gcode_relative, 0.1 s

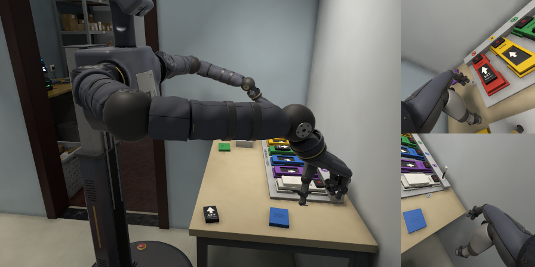R 671 -261 982, 0 -1 -100, 82 57 0, 79, tips 15 0 125, 24 93 126, 6 94 126, -10 40 66, -21 39 60. L 506 574 897, -1 6 -100, -99 -17 0, 85, tips 15 3 125, 24 -97 126, 6 -97 126, -10 -40 64, -22 -40 58. Base. Camera 560 -880 1346, -26 90 -34, 96 27 -1

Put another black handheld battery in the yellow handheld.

T1 G91 G1 X0.0 Y0.0 Z0.0 A0.0 B0.0 C0.0 S79.6
T2 G91 G1 X-22.5 Y19.6 Z0.1 A1.0 B0.2 C0.6 S85.8
T2 M100 (little) 1.0 0.1 0.1
